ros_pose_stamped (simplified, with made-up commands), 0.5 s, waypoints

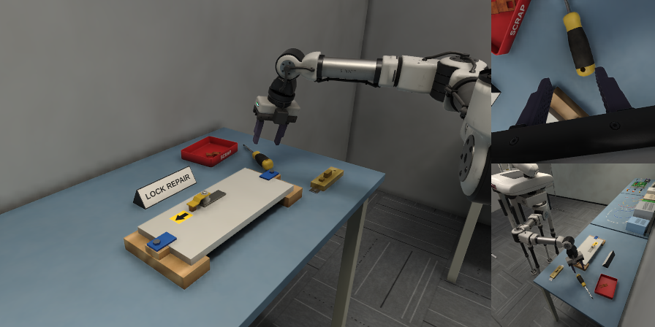R 820 -139 96, 28 6 -96, -40 -90 -17, 54. Base. Camera 163 506 459, 68 -59 -43, -65 -76 1
pose: {position: {x: 0.8202, y: -0.1393, z: 0.0958}, orientation: {x: -0.966, y: 0.216, z: -0.130, w: 0.058}}
gripper: {position: 0.0544}
base: {forward: 0.0000, left: 0.0000, turn_left: 0.000}

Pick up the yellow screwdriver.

pose: {position: {x: 0.8283, y: -0.1528, z: 0.0658}, orientation: {x: -0.973, y: 0.174, z: -0.140, w: 0.055}}
base: {forward: -0.0004, left: 0.0000, turn_left: 0.000}
